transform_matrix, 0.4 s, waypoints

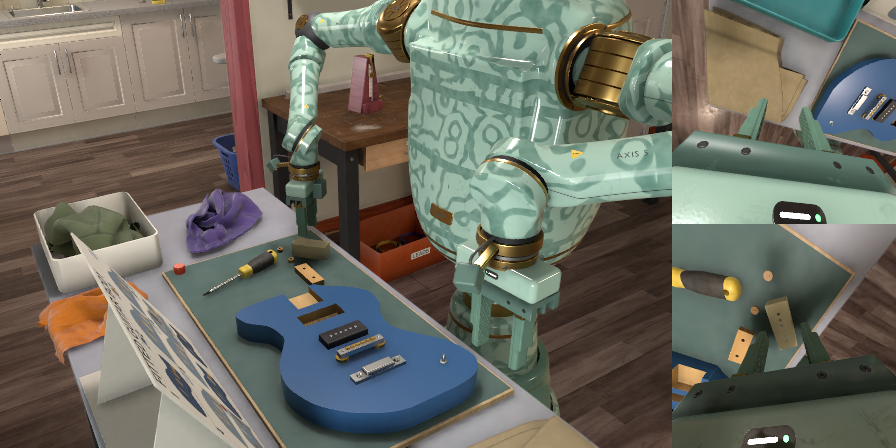R 227 -369 85, 0 0 -100, -77 -64 -1, 45. L 354 361 264, 0 0 -100, 9 -100 0, 46. Base. Camera 818 800 733, -44 -78 -44, -86 51 -3
right matrix: 0.641 -0.768 0.004 0.227 -0.768 -0.641 0.004 -0.369 0.000 -0.005 -1.000 0.085; gripper: 0.045
left matrix: 0.996 0.093 0.002 0.354 0.093 -0.996 0.001 0.361 0.002 0.000 -1.000 0.264; gripper: 0.046
base: 0.000 0.000 0.000

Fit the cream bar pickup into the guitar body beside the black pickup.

right matrix: 0.655 -0.756 0.004 0.226 -0.756 -0.655 0.003 -0.362 0.000 -0.005 -1.000 0.056
left matrix: 0.996 0.093 0.002 0.354 0.093 -0.996 0.001 0.360 0.002 -0.001 -1.000 0.264
